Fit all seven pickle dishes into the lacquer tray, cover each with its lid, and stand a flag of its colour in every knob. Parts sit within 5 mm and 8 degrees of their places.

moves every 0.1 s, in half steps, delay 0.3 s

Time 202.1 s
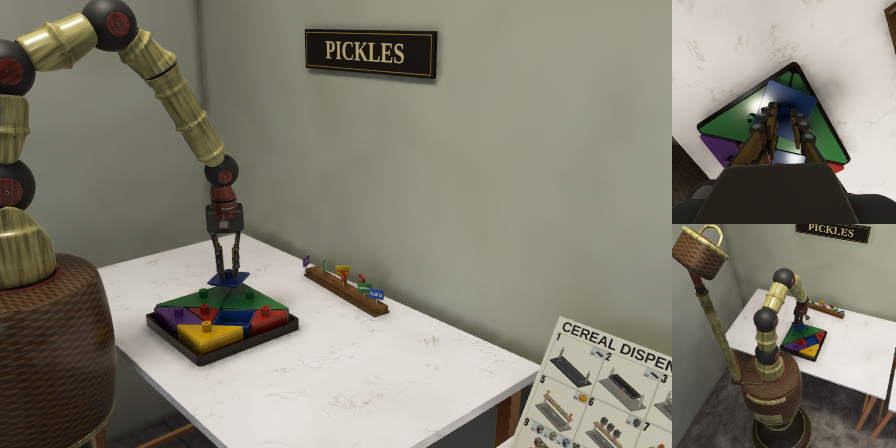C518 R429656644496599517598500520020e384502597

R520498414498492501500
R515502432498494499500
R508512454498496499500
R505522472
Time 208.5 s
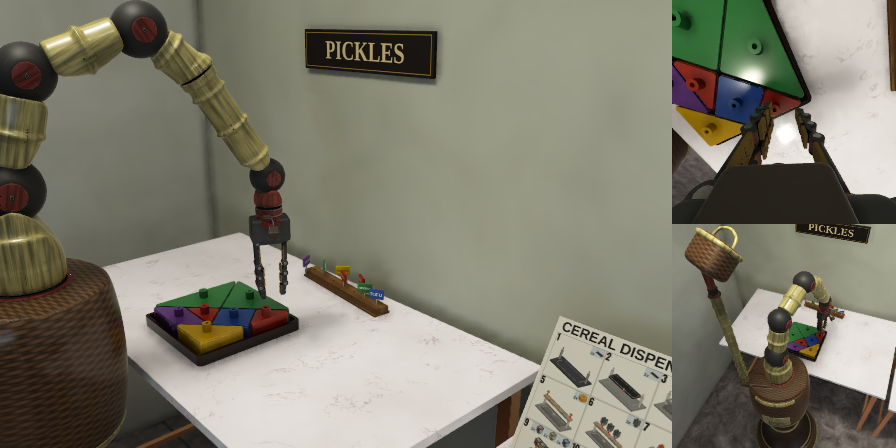C518 R461656614499600501596500527036e402504584

hold
R506498492
hold
hold
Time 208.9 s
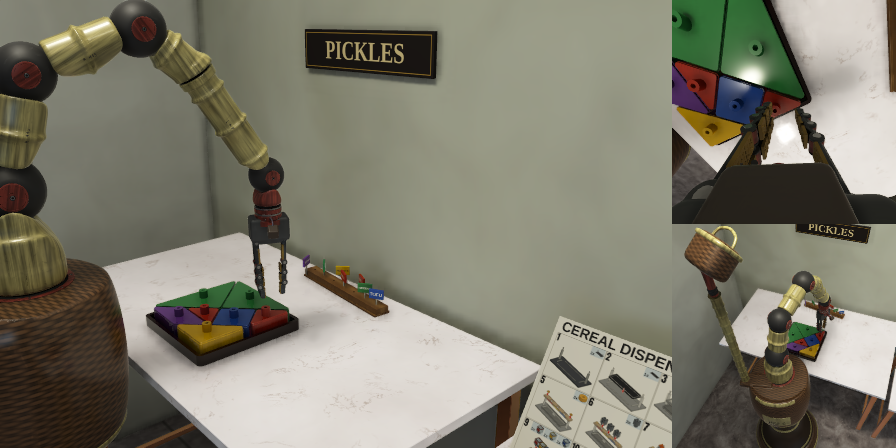C518 R460655615500600500596500527036e403504584

hold
R496496501
R501496504
R511496509
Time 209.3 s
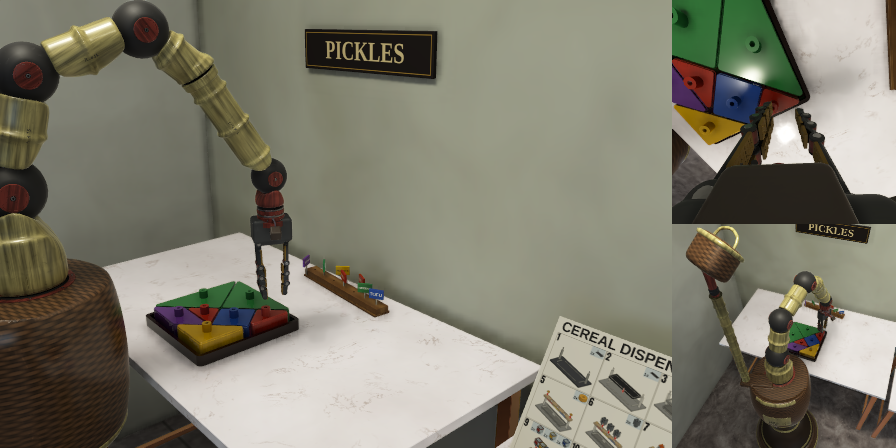C518 R461656614500600500596500527036e404505583

R528498528
R547498545
R564498561
R574498573
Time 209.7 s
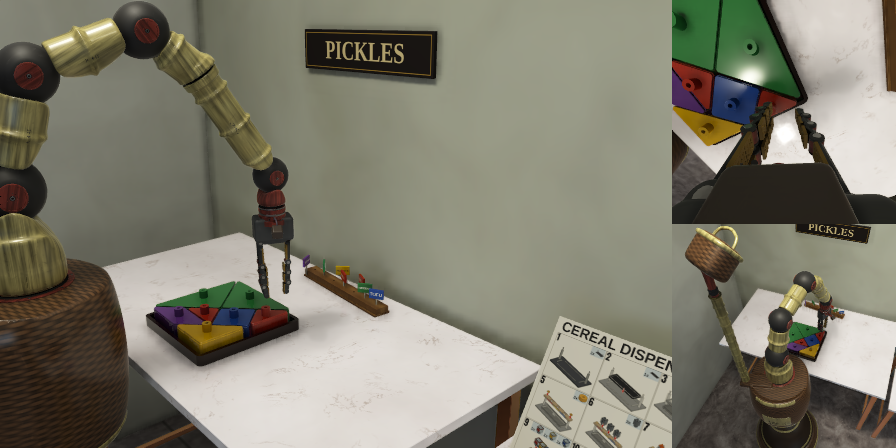C518 R463655616500600500596500527036e404505584

R579498576
R578496574501500498483
R578494574
R576496575
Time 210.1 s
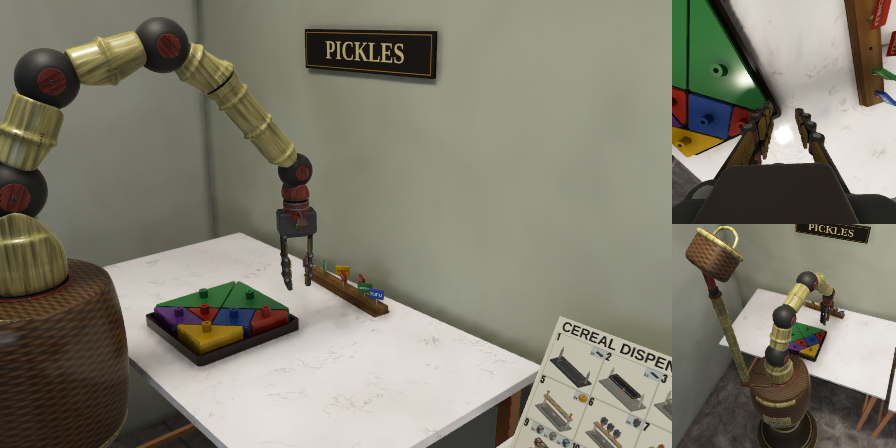C518 R477656630499600500596501527036e412512591

R578496574
R578498574
R573496571
R565498565
